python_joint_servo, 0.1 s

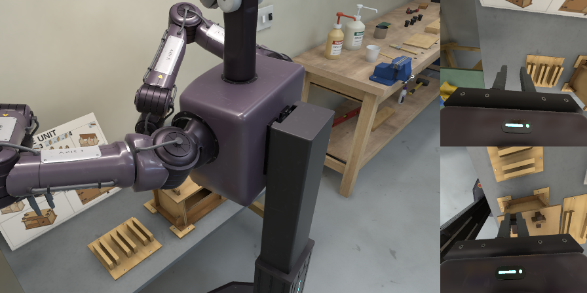R joints 114 -7 -104 114 -65 15 -41, 273 86 200, -1 -1 -100, 95 -31 0, 11. L joints 120 61 -126 103 -78 11 -62, 465 341 210, 0 0 -100, -19 -98 0, 26. Torso joints 830. Base. Camera -312 605 901, 46 -66 -60, -82 -57 -1
right.servo_j([1.983, -0.114, -1.823, 1.992, -1.135, 0.260, -0.715])
right.gripper.move(0.011)
left.servo_j([2.086, 1.061, -2.193, 1.801, -1.354, 0.197, -1.077])
left.gripper.move(0.026)
torso.move(0.830)
base.move(0.000, 0.000, 0.000)

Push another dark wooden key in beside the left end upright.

right.servo_j([1.948, -0.179, -1.843, 1.946, -1.121, 0.226, -0.807])
right.gripper.move(0.000)
left.servo_j([2.087, 1.059, -2.192, 1.800, -1.355, 0.199, -1.075])
